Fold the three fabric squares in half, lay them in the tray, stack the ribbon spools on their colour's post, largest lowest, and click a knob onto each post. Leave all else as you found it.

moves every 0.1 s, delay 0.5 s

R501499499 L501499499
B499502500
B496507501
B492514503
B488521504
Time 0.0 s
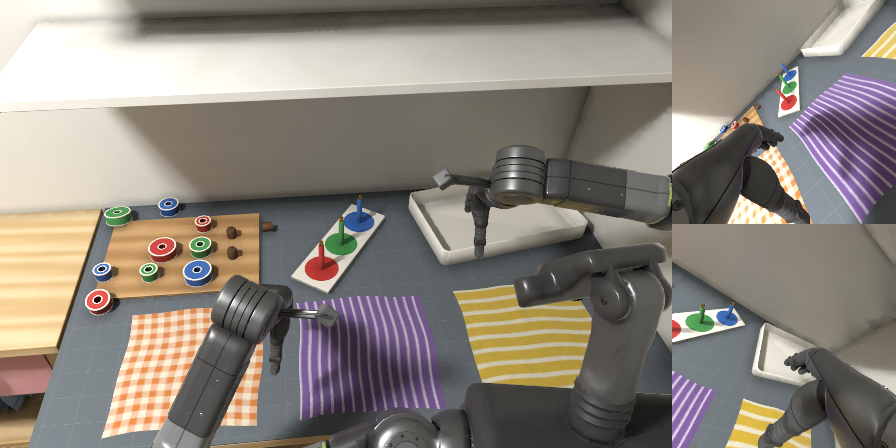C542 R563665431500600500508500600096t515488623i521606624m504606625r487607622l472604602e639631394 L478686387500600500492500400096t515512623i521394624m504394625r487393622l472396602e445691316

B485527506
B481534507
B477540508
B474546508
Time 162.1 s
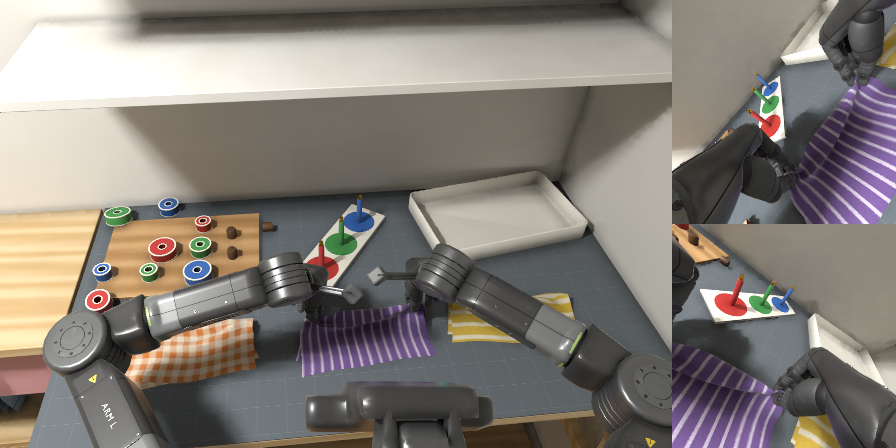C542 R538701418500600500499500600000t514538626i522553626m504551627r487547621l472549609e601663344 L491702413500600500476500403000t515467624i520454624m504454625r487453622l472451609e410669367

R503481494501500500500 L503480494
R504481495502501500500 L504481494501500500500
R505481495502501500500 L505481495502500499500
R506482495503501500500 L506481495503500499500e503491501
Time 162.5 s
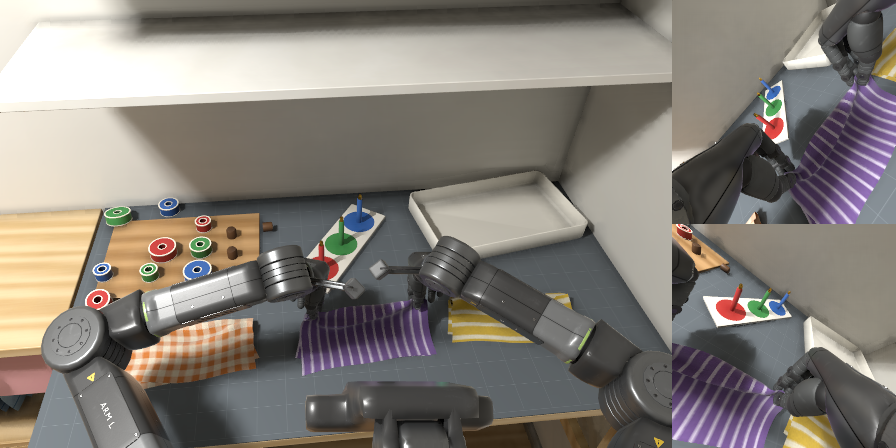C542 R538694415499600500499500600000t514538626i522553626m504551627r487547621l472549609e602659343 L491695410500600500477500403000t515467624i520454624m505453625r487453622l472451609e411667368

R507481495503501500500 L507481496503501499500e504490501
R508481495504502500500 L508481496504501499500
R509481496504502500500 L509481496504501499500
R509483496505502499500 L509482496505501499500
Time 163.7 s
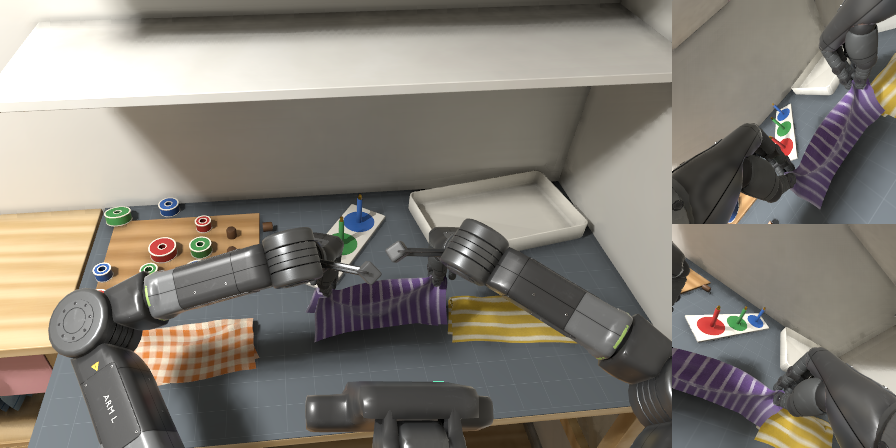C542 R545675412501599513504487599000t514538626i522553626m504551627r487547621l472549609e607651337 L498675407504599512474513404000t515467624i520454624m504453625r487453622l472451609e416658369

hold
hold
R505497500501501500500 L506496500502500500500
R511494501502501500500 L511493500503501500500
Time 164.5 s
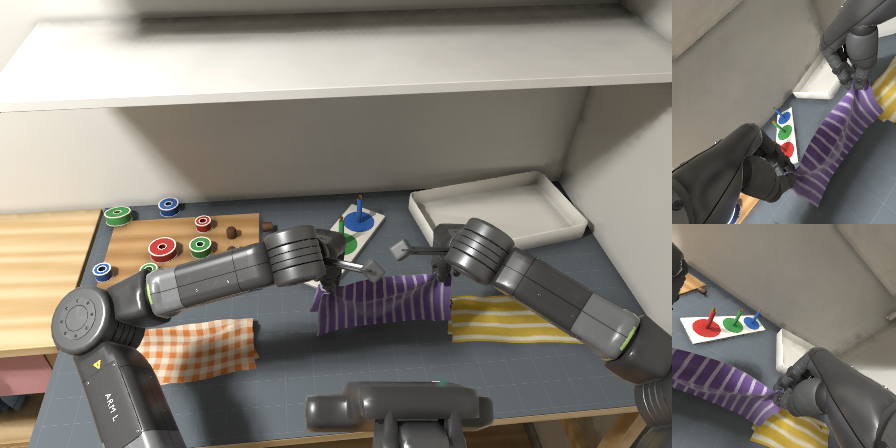C542 R546673412501599514504486599000t514538626i522553626m504551627r487547621l472549609e608650337 L499674407504599513474514404000t515467624i520454624m504453625r487453622l472451609e417657370

R529492504504502500500 L529491503505502499500e524491508
R530494504504502500500 L530493503504501499500e523493508
R530497504503502500500 L530497503503501499500e525497509
R530498504503502500500 L530498503502501499500e525497508
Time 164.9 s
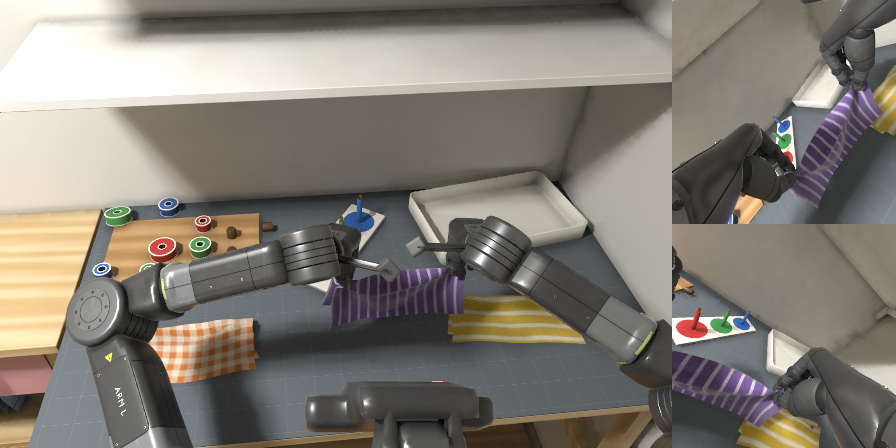C542 R554670413502598520507480598000t514539626i522553626m504551627r487547621l472549609e613650334 L508670409505598519472520406000t515467624i520454624m504453625r487453622l472451609e424655373

R530500504 L530500503502502499500e525497507
R530499504502501499500 L530498503
R531499504502501499500 L530499503502501499500
R530498504502501500500 L530499503502501499500
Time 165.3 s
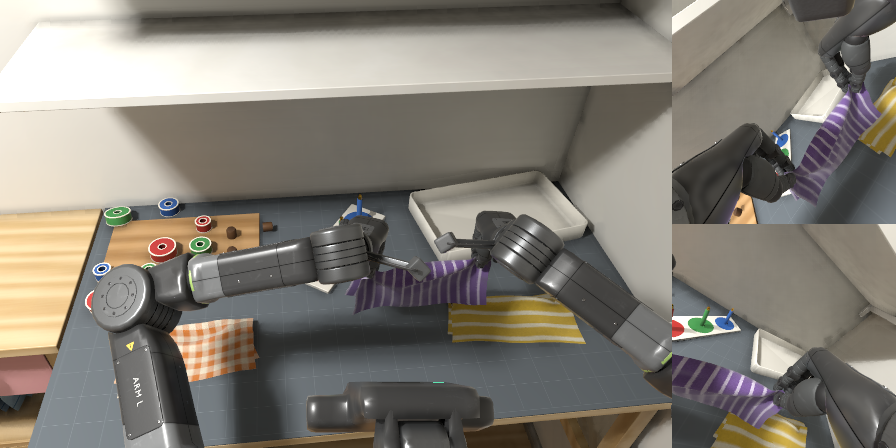C542 R565668415502597525510475596000t514539626i522553626m504551627r487547621l472549609e619651329 L519667410507597524471525408000t515467624i520454624m504453625r487453622l472451609e433652376

R530498504502501500500 L530499503502501499500
R529499504501501500500 L530499503502501499500
R529499504501501500500 L529499503
R530499504501502500500 L529499503501501499500
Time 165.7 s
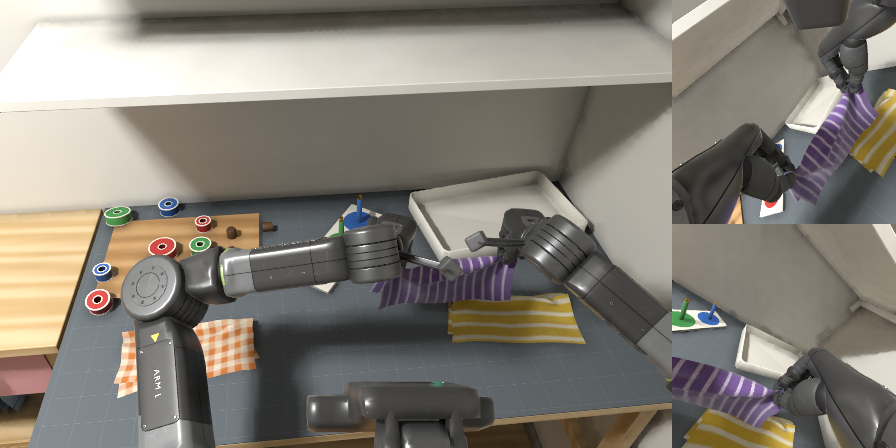C542 R577668417503596527511473596000t514539626i522553626m504551627r487547621l472549609e624654326 L530668412508596526470527409000t515467624i520454624m504453625r487453622l472451609e442650378

R529499503 L529499503501501499500
R529499503502501500500 L529499503e527496499
R528498504 L529499503501501500500e527496498
R530498504501501499500 L529498503502501500500
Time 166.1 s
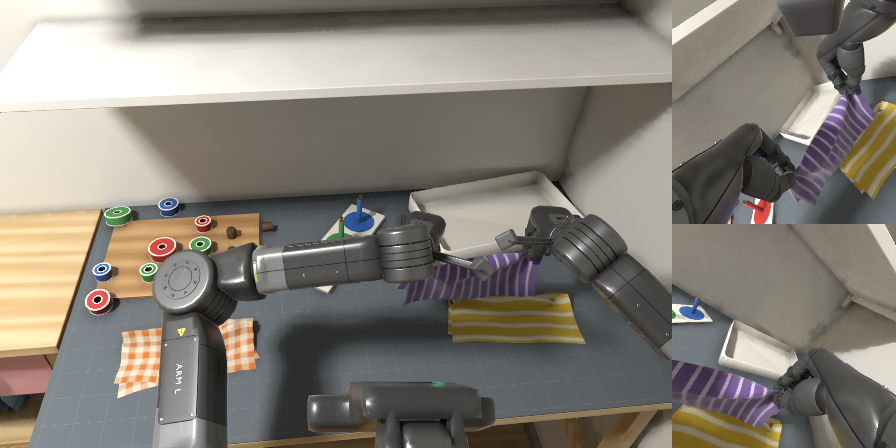C542 R588668419503596528512472595000t514539626i522553626m504551627r487547621l472549609e628656322 L542668413509596528469529410000t515467624i520454624m504453625r487453622l472451609e453650380

R529499504 L529498503
R529499504 L529499503
R529499504501500500500 L529499503
R528498503 L528499503
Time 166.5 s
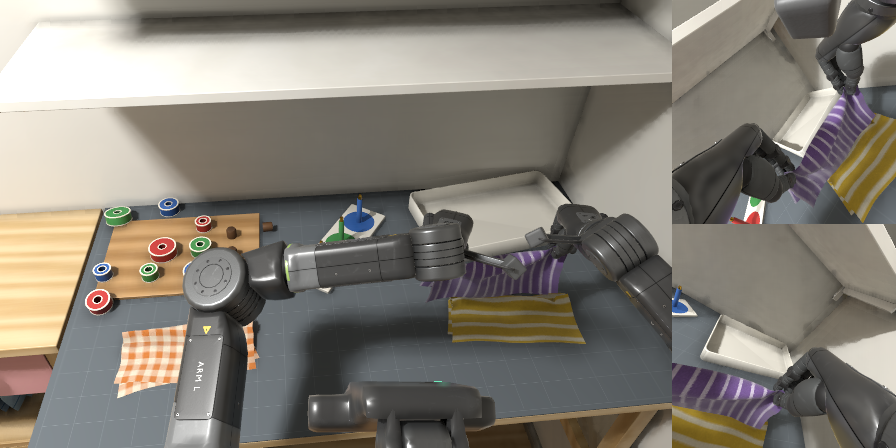C542 R600668421503595530513470594000t514539626i522553626m504551627r487547621l472549609e631658319 L553668415510595528468530410000t515467624i520454624m504453625r487453622l472451609e463648379

R522499502 L522499502501501499500
R514498501 L514499501
R506498501 L506498500
hold
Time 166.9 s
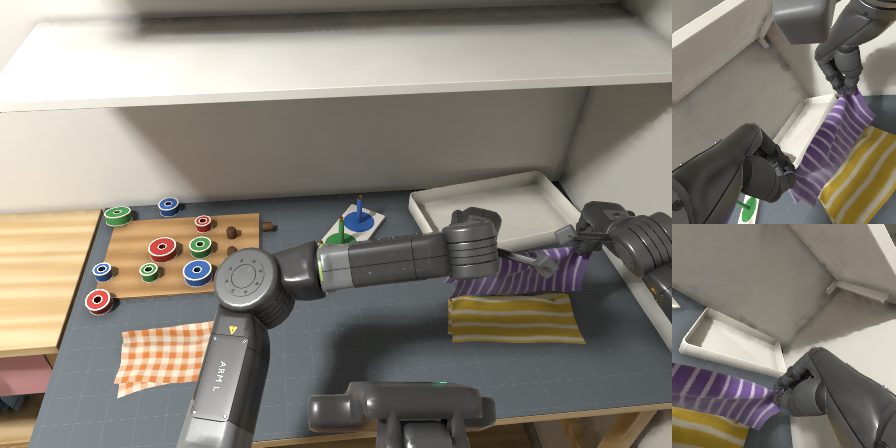C542 R611668423504595530514470594000t514539626i522553626m504551627r487547621l472549609e632659317 L565668416510595529467531411000t515467624i520454624m504453625r487453622l472451609e474648378

R499498499
L499499499
hold
hold
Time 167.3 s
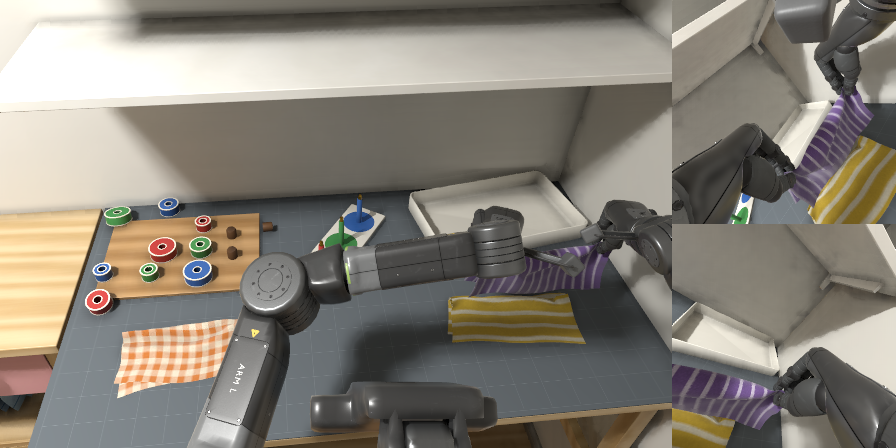C542 R618668424504595531514469594000t514539626i522553626m504551627r487547621l472549609e633660316 L572668417510595530467531411000t515467624i520454624m504453625r487453622l472451609e481649377

hold
R497498500 L497499500
hold
L497499500
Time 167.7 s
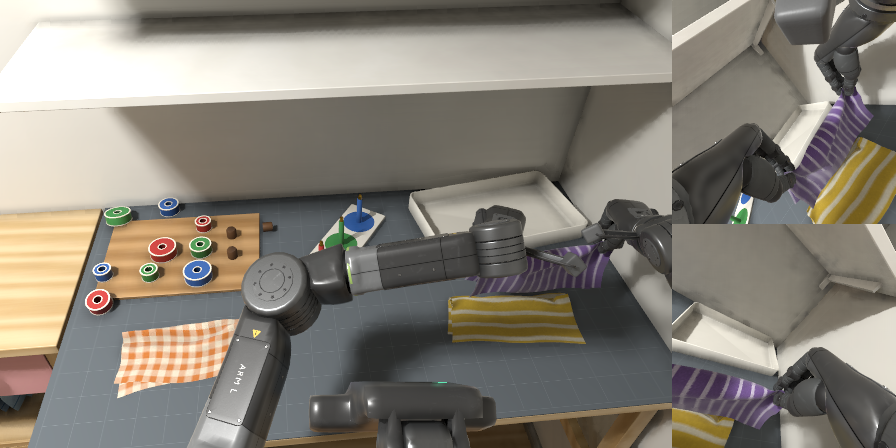C542 R618668424504595531514469594000t514539626i522553626m504551627r487547621l472549609e633660316 L572668417511595530467532411000t515467624i520454624m504453625r487453622l472451609e481649376

L498499499
hold
hold
B503500501
B510500503
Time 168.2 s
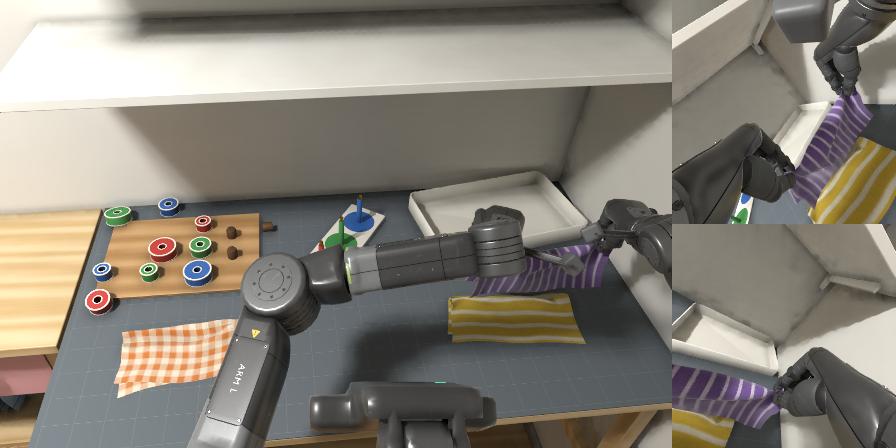C542 R618668424504595531514469594000t514539626i522553626m504551627r487547621l472549609e633660316 L572668417511595530467532411000t515467624i520454624m504453625r487453622l472451609e480649377

B522501506
B533502509
R499502503 B543502512
B549502514
B554502515
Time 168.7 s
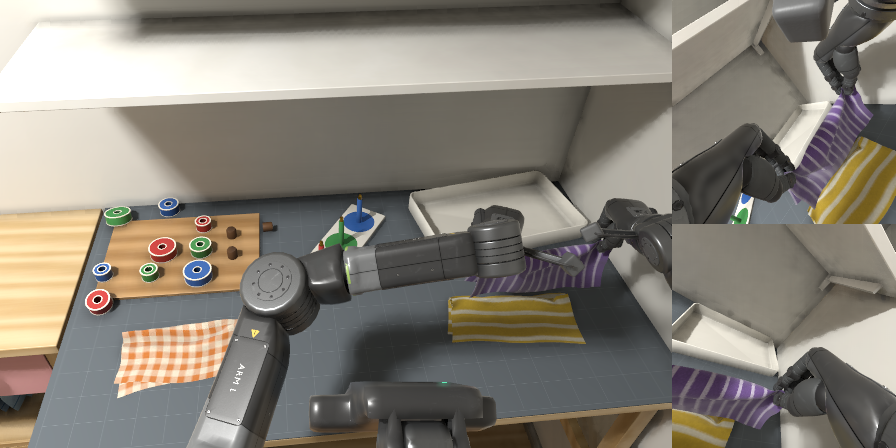C542 R618667425504595531514469594000t514539626i522553626m504551627r487547621l472549609e633660318 L571667418511595530467532411000t515467624i520454624m504453625r487453622l472451609e480649378

B554503514
B552503514
B547502513
B540501511
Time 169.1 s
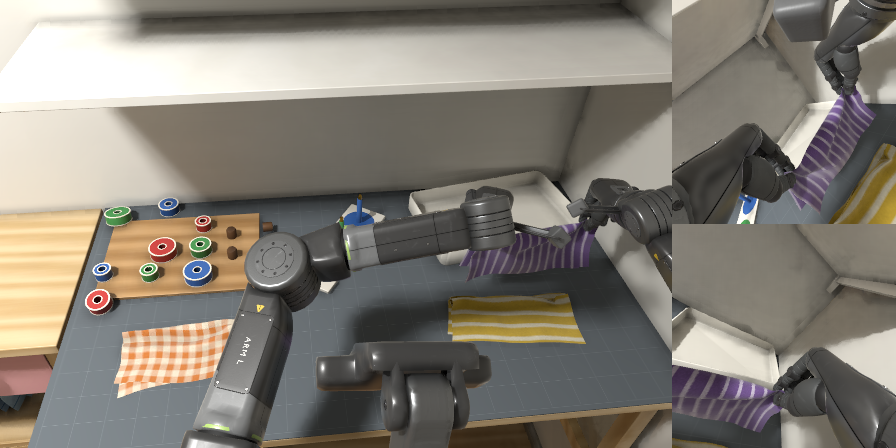C542 R616668445503595531510469595000t514539626i522553626m504551627r487547621l472549609e635660338 L570668437510595530470531410000t515467624i520454624m504453625r487453622l472451609e481649393

B530501508
B518501505
hold
hold
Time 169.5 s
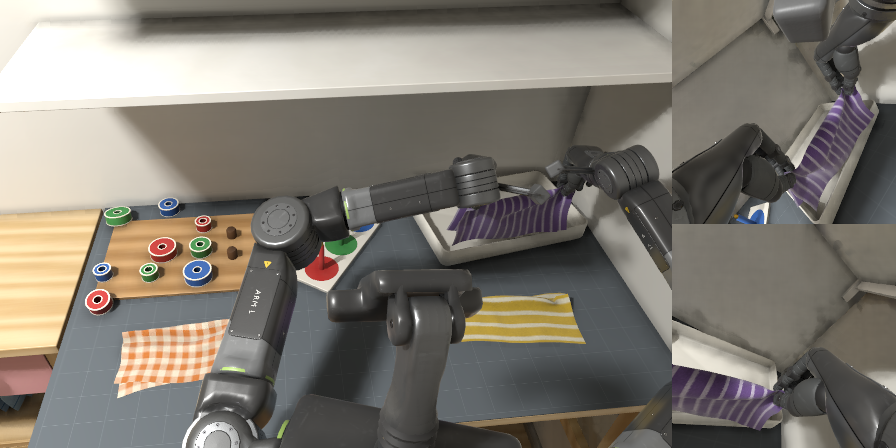C542 R613668470502595531507469595000t514539626i522553626m504551627r487547621l472549609e637660364 L568668460508595530473531409000t515467624i520454624m504453625r487453622l472451609e480649412

hold
hold
hold
hold
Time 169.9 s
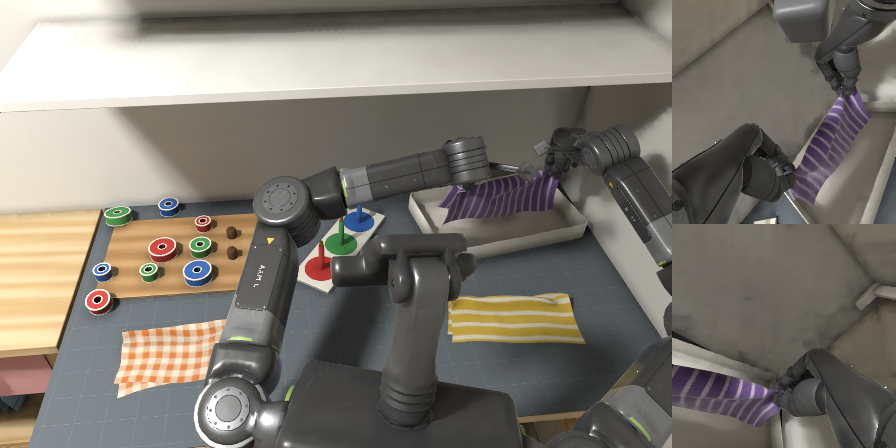C542 R612668480501595531505469595000t514539626i522553626m504551627r487547621l472549609e638660374 L567668470508595530475531408000t515467624i520454624m504453625r487453622l472451609e479649420

hold
hold
R499498499
hold
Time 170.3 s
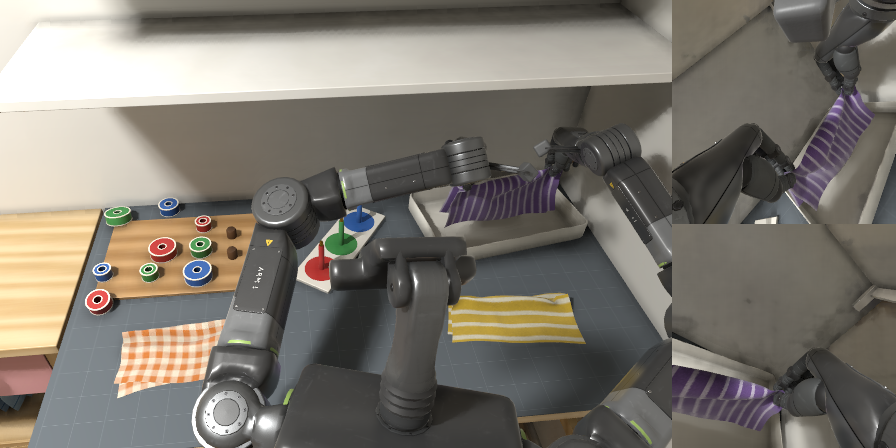C542 R612668480501595531505469595000t514539626i522553626m504551627r487547621l472549609e637660374 L567668469508595531475532409000t515467624i520454624m504453625r487453622l472451609e480649420

L499500500
hold
hold
hold
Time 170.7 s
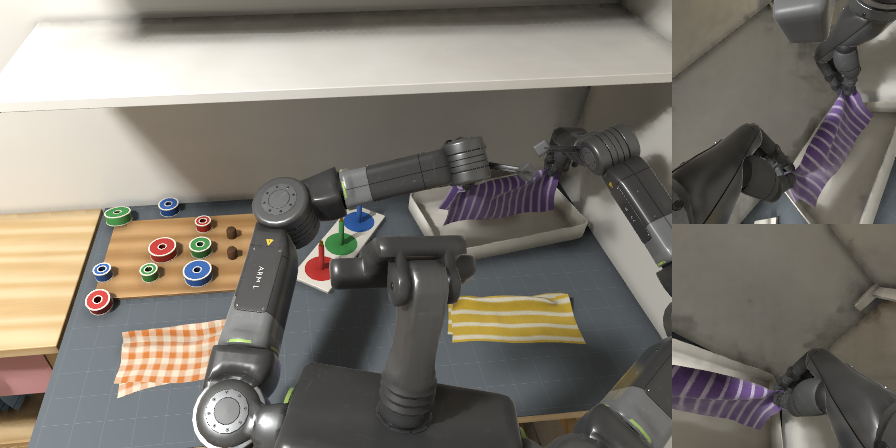C542 R612668480501595531505469595000t514539626i522553626m504551627r487547621l472549609e637660374 L567668469508595531475532409000t515467624i520454624m504453625r487453622l472451609e480649420

hold
hold
hold
hold
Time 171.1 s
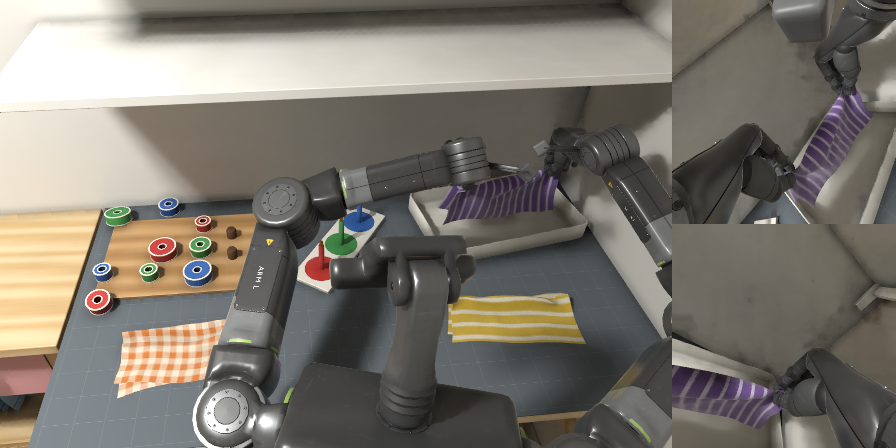C542 R612668480501595531505469595000t514539626i522553626m504551627r487547621l472549609e637660374 L567668469508595531475532409000t515467624i520454624m504453625r487453622l472451609e480649420

hold
hold
hold
R500502498499500500500 L500501498499499500500
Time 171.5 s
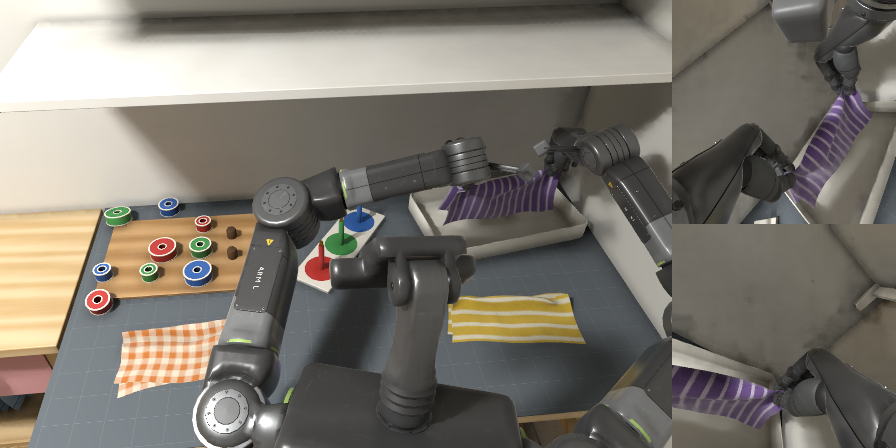C542 R612668480501595531505469595000t514539626i522553626m504551627r487547621l472549609e637660374 L567668469508595531475532409000t515467624i520454624m504453625r487453622l472451609e480649420

R502505497498500500500 L502505497498498500500
R504511496496500500500 L504510496496497501500
R505514496495500500500 L505514496495496501500
R504516497494500500500 L505516497494496501500
R503517499495501500500 L504517498494496501500
R501517500496501500500 L502517500495498501500
R500517501496500500500 L500518501496499500500
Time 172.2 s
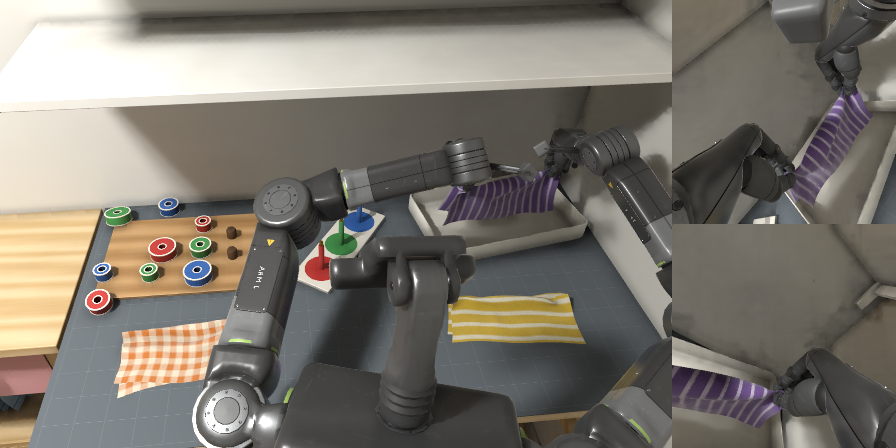C542 R613669479501596529505471595000t514539626i522553626m504551627r487547621l472549609e638661374 L568669469507595529476530408000t515467624i520454624m504453625r487453622l472451609e482650420

R498516503 L498517504
R497516507498500500500 L496515507498500500500
R496515509498500500500 L496515509
R496514510 L496514510499500501500
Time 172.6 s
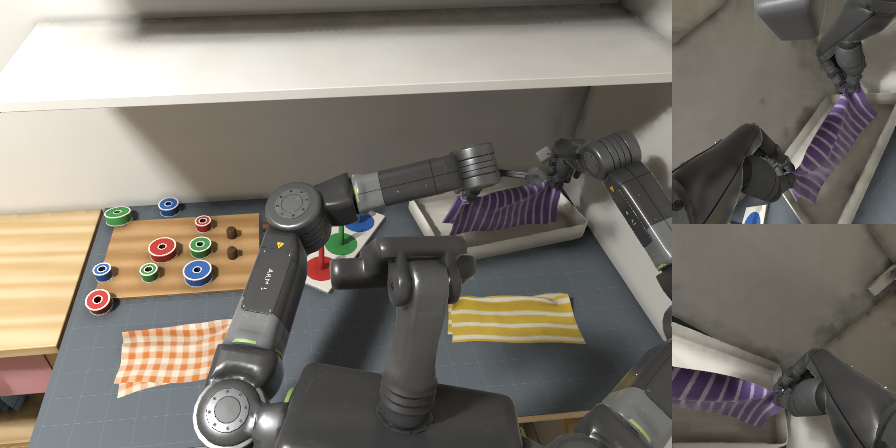C542 R615676479501597523506477597000t514539626i522553626m504551627r487547621l472549609e638663374 L570676468504597522480522405000t515467624i520454624m504453625r487453622l472451609e486652420

R495514510499500500500 L496514510499500500500
R496514510499500500500 L495514511498500500500e502506502
R495513511499500500500 L495514511
R495512512498500500500 L495513512499500500500
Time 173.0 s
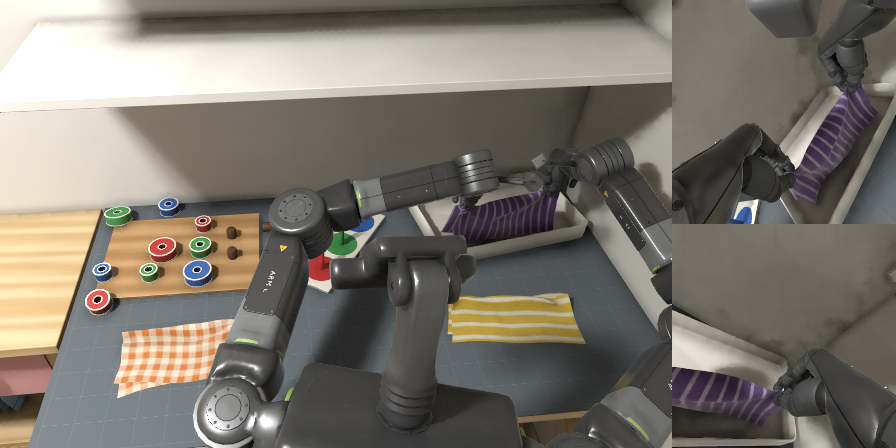C542 R615683480501598519506481598000t514539626i522553626m504551627r487547621l472549609e636665376 L569683470504598518481519404000t515467624i520454624m504453625r487453622l472451609e485656421

R495512512 L496513511499500500500
R495512512 L495513512
R496513512499500499500 L495512512499500500500
R496512512 L495511513499500500500
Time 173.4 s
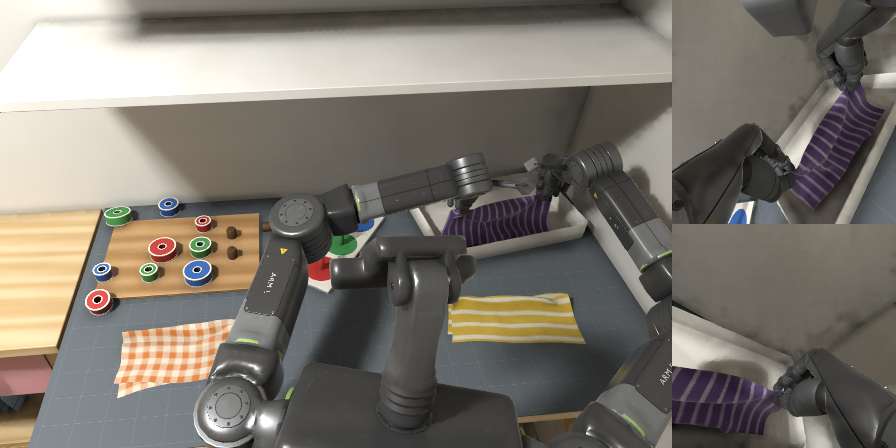C542 R614689485501599517506483598000t514539626i522553626m504551627r487547621l472549609e633667380 L568689474503599516480517403000t515467624i520454624m504454625r487453622l472451609e485659422

R495512513 L495512513
R495512512 L495512512
R495511513 L495512512
R495511513 L495511513
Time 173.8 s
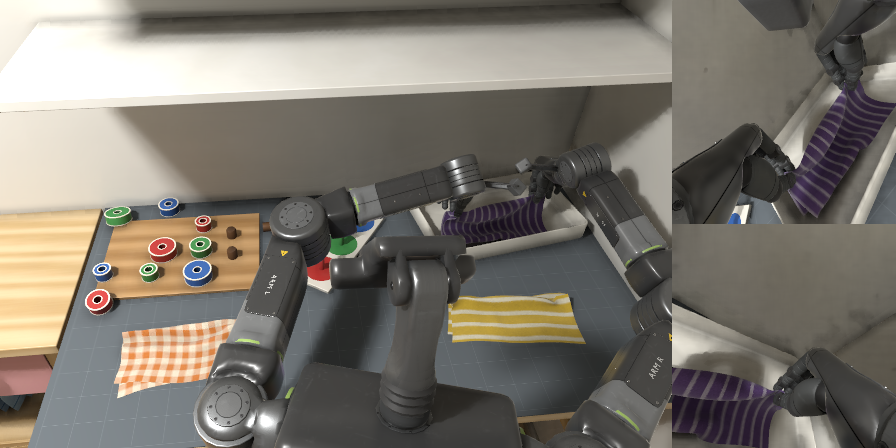C542 R612694489500599515506485599000t514539626i522553626m504551627r487547621l472549609e629668384 L567694479503599515480515403000t515467624i520454624m504454625r487453622l472451609e485662423

R495511513 L495512513
R494511513 L495511513
R495510513 L495511513
R494509512 L495510513
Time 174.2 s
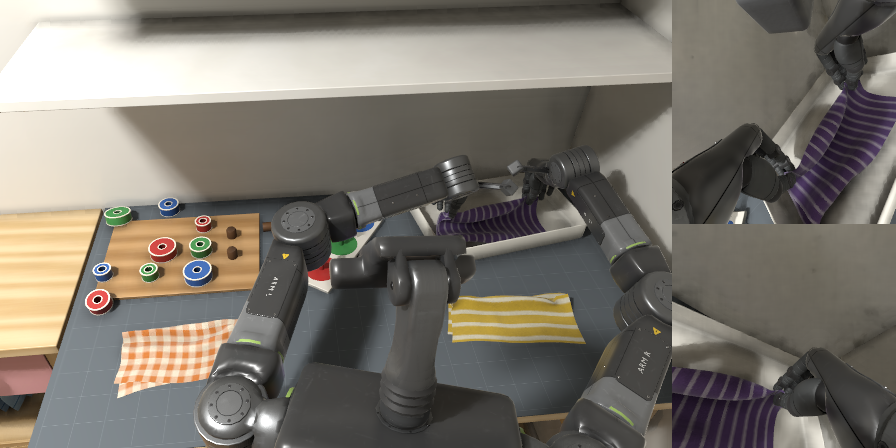C542 R611699495501599514506486599000t514539626i522553626m504551627r487547621l472549609e624670388 L566699484503599514480514403000t515467624i520454624m504454625r487453622l472451609e485665423

R495507510 L495507511
R496505507 L496504507
L497501503
hold
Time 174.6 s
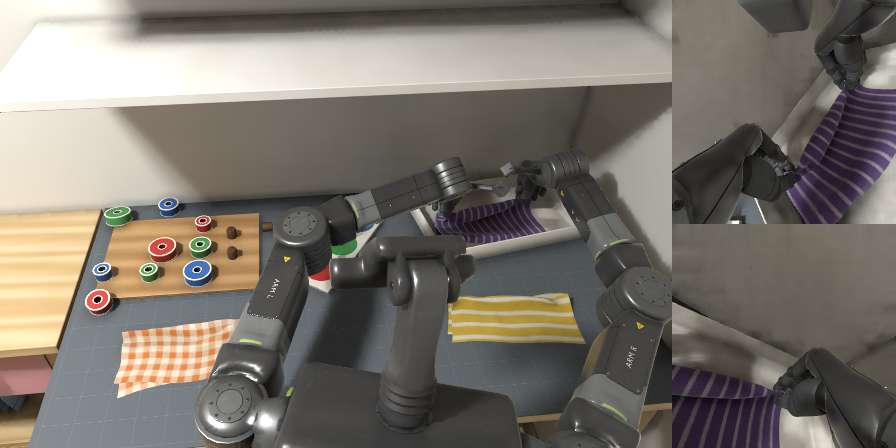C542 R609704500501599514506486599000t514539626i522553626m504551627r487547621l472549609e618672393 L564704489503599514481514403000t515467624i520454624m504454625r487453622l472451609e486668423

hold
L499499499
hold
hold
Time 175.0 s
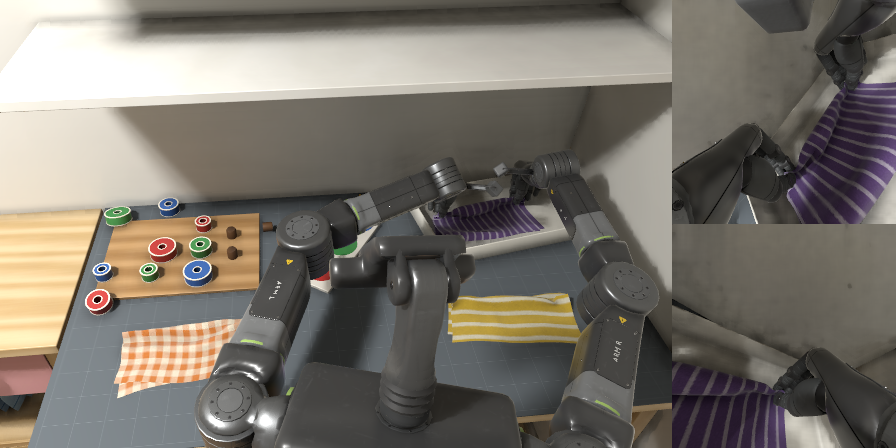C542 R608707504501599514506486599000t514539626i522553626m504551627r487547621l472549609e613672395 L563707493503599514480514403000t515467624i520454624m504454625r487453622l472451609e487670423

hold
Rt502517494i498491497m500494497r500501501l500501501 Lt501487496i500505498m500502499r500499500l500499500
Rt501506497i499500499m500503499r499510501l498508502 Lt501495498i501495501m499493500r500492500l499491501
Rt501491498i500513500m500516500r499517501l499519501 Lt500506500i500483502m500485501r499483500l499484501
R499498499t501485499i500517500m501518499r500519500l500520500 Lt500511500i500480501m500481500r500481501l501479500
Rt501484500i500517499m501514499r501511499 Li500482500r501489499l501486499
Rt500491500i500509499m500506499r501507499l501506499 Lm500490499r501492499l501492499
Ri500503499 Lm500495500
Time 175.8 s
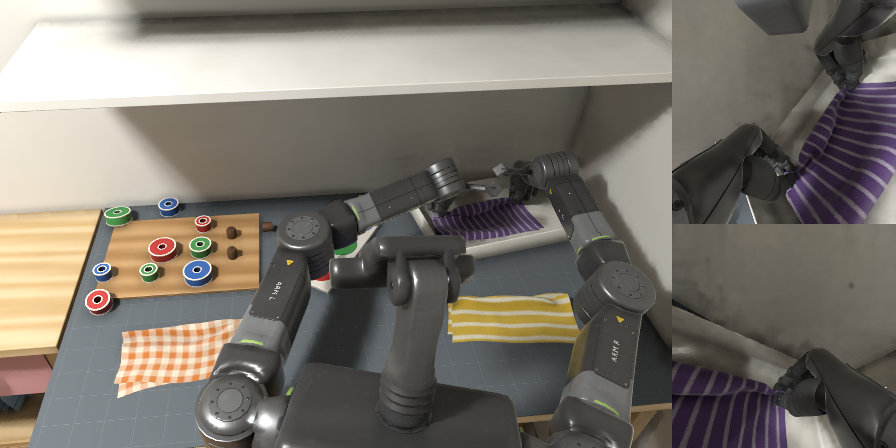C542 R608707504501599514506486599000t514538626i521552626m503552626r487550622l472552610e614672395 L563707493503599514480514403000t515466624i521452625m504452625r487451622l472448609e487670423

hold
R499498498 L499498499
hold
R499497498t500501500 L499497499
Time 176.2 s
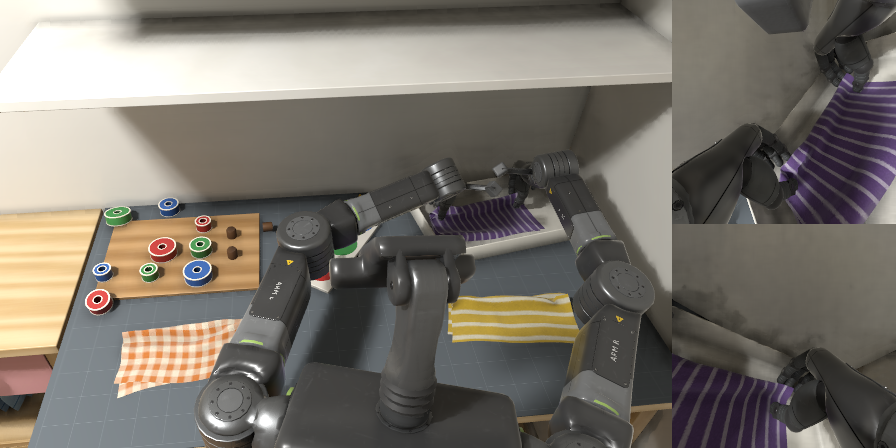C542 R608707505501599514506486599031t515524624i521570626m504570625r487568621l472572610e613672395 L563707493503599514480514403029t515476624i521431626m504432625r488433621l472428609e487670423

hold
hold
hold
hold
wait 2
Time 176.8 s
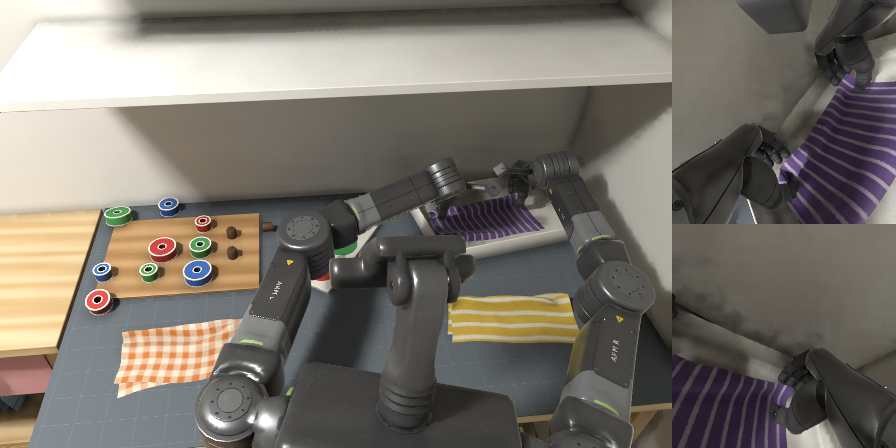C542 R608707504501599514506486599032t515523624i521570625m504570625r487570621l472572609e613672395 L563707493503599514480514403032t515477624i521429625m504430625r488429621l472427609e487670423

R498498497
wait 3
R499494498 L498494499
R499488498 L498488498
R499480497 L498480497
R499475495 L499475494e504486498
